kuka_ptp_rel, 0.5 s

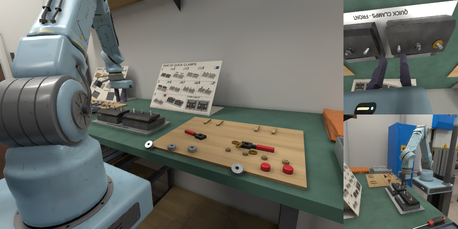R joints -36 37 4 96 -18 55 19, 481 338 118, 0 0 -100, -14 99 0, 31. Torso joints 538. Base. Camera -61 -343 267, 79 55 -28, 56 -83 -6

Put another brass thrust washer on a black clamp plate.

PTP_REL {A1 13.34, A2 -6.89, A3 2.40, A4 14.01, A5 0.96, A6 -8.15, A7 -15.66}
